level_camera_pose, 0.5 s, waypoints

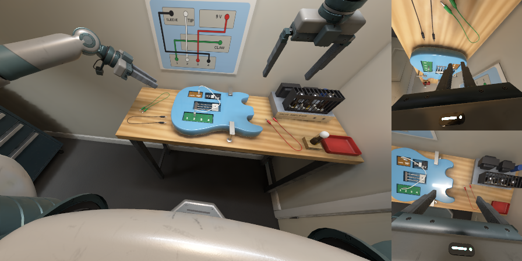R 308 251 413, 2 98 21, 99 0 -12, 128. L -198 381 546, 65 74 19, -31 2 95, 26. Base. Camera 535, 0 82 58, 100 0 0
R577563353502598521599500488128 L450595387565574519469502595026 B500500500

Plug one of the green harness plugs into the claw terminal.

L423612379551581528452500588026
